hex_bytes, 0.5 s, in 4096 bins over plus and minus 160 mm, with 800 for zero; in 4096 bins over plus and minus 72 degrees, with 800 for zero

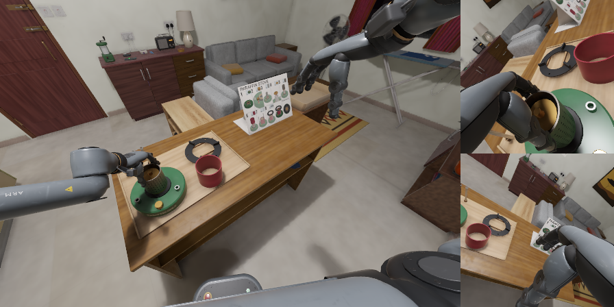R 195 174 336, 0 100 0, -36 0 93, 96, tips 17 -13 122, 29 106 123, 6 107 125, -18 107 121. L -318 491 358, 5 100 2, -11 3 -99, 84, tips 17 3 124, 28 -99 126, 6 -96 125, -14 -42 56. Camera 660, 0 73 68, 100 0 0

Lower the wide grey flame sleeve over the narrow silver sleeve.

80080080080080080000080080080080080080080080080080080080080080C89080080D7FF46F800800800800800800800800800800800800
